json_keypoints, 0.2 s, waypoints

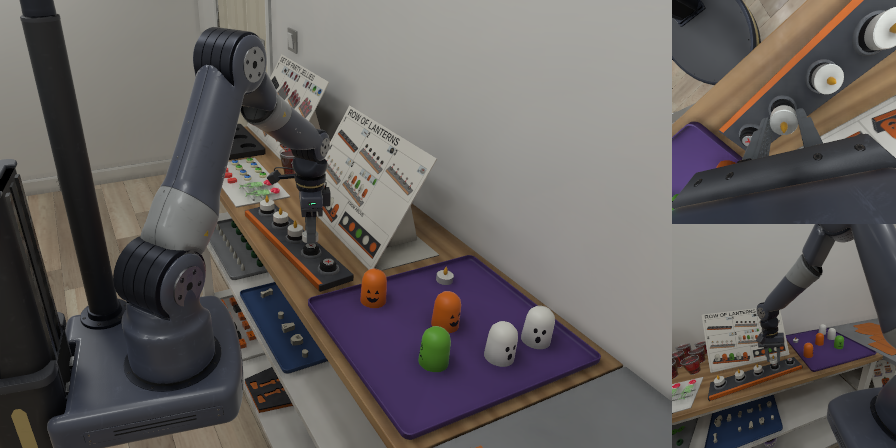R 388 326 73, 0 0 -100, 17 99 0, 37. Base. Camera 108 -792 738, 26 84 -48, 96 -28 2
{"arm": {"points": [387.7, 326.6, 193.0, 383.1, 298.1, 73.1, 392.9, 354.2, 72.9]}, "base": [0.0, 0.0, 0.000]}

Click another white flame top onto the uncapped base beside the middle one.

{"arm": {"points": [387.8, 327.0, 190.9, 384.0, 303.0, 70.9, 392.2, 350.4, 70.8]}, "base": [0.1, -0.1, 0.000]}
